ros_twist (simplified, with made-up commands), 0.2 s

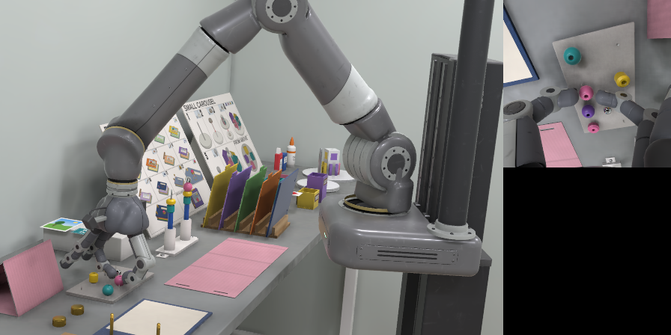R 569 83 22, 0 0 -100, 82 -58 0, 22, tips 0 -24 158, 30 122 159, 0 22 160, -30 125 156. Camera 354 1580 580, -2 -98 -21, -100 1 7

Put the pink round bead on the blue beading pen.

twist: {linear: {x: 0.000, y: 0.000, z: -0.007}, angular: {x: 0.00, y: 0.00, z: 0.00}}
gripper: {position: 0.022}
thumb: {thumb_x: 0.000, thumb_y: 0.000, thumb_z: 0.000}
index: {index_x: 0.000, index_y: 0.000, index_z: 0.000}
middle: {middle_x: 0.000, middle_y: 0.000, middle_z: 0.000}
ring: {ring_x: 0.000, ring_y: 0.000, ring_z: 0.000}
